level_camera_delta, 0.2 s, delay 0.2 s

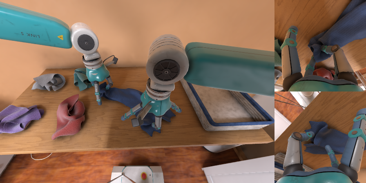R 50 308 164, -1 100 0, -15 -1 99, 46, tips 0 -30 123, 96 0 109, 0 30 124, -96 0 108. L -150 322 304, 1 100 1, 100 -1 1, 2, tips 0 10 122, 75 0 122, 0 -6 123, -75 0 122. Base. Head 0 48. Camera 354, 0 74 67, 100 0 0

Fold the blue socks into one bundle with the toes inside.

R501509498501498500498t500500500i500500500m500500500r500500500 L500500500500500500498t500469473i500500500m500541450r499500500 B500500500 E500500
